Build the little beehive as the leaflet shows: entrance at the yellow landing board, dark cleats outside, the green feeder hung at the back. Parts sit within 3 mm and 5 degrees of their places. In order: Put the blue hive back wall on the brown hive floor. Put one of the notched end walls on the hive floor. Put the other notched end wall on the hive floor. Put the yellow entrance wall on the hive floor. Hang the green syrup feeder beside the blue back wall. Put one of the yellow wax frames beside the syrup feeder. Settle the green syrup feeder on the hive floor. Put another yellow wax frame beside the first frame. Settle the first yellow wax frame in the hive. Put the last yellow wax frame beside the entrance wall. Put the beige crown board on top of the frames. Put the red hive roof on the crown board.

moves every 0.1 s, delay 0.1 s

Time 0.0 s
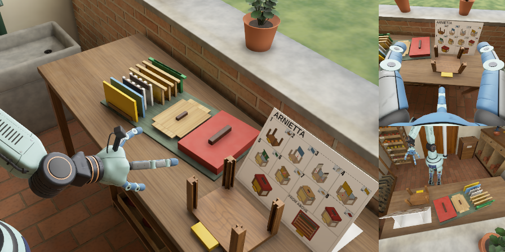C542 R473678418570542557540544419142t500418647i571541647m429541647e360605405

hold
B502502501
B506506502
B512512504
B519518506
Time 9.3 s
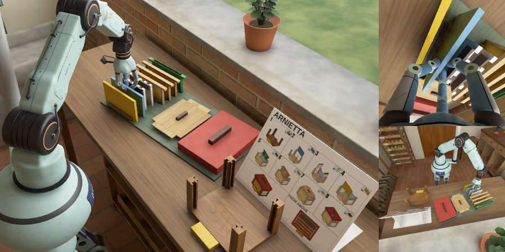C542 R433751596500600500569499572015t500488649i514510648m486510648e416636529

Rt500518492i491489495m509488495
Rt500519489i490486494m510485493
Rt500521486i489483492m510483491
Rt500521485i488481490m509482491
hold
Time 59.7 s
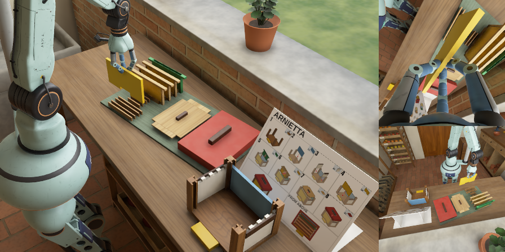C542 R439712566500600501570500571011t500489648i512509647m489509648e398597509

R530499451499502499500
R530500451499503499500
R529501452
R529501452499502500500
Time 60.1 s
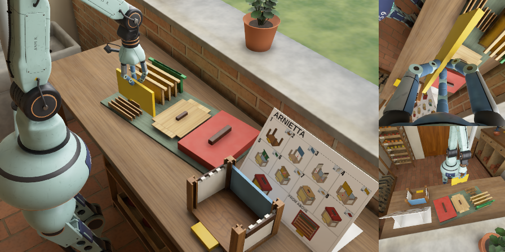C542 R452711545500600501573500569011t500489648i512509647m489509648e397596503

R530500451499502500500
R530500452499502499500
R529501452499502499500
R530501451499502499500
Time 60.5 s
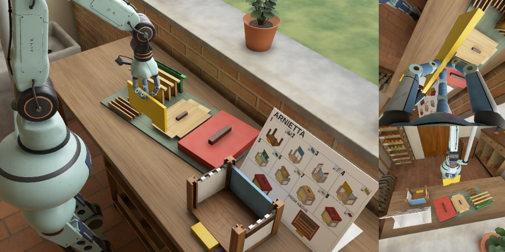C542 R464711524500600501575499567011t500489648i512509647m489509648e400596501

R530501451499502499500
R530501451498503500500
R531500451
R531501451499502499500
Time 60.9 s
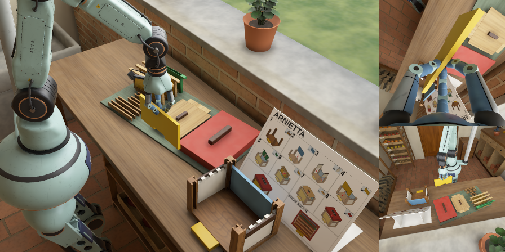C542 R477711503500600500577500564011t500489648i512509647m489509648e408598498

R529501451499502499500
R529501451499502499500
R530501450499502500500
R530501450499502500500
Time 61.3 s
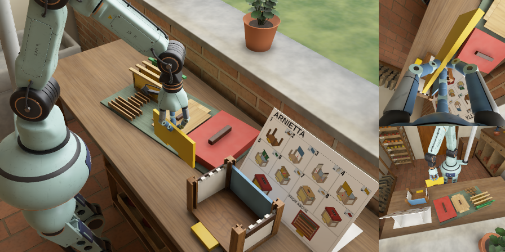C542 R489711482500600500578500562011t500489648i512509647m489509648e419602492

R530501451499502499500
R530501452499503499500
R530501452
R530501451499502499500
